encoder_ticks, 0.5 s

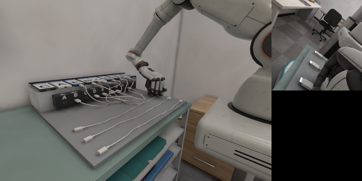R joints 13 51 81 -48 114 131, 503 -169 11, -16 0 -99, -99 -2 16, 0, tips 24 55 153, 27 73 156, 9 62 91, -14 58 81, -31 59 73. Torso joints 507. Base. Camera 122 486 254, 62 -74 -27, -76 -65 5
2199,2623,2971,1501,3350,3544,0,24,55,153,27,73,156,9,62,91,-14,58,81,-31,59,73,507,0,0,2048

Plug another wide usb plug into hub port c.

2200,2586,2984,1479,3389,3518,0,26,63,151,29,65,152,9,65,88,-14,62,78,-31,60,71,507,0,0,2048
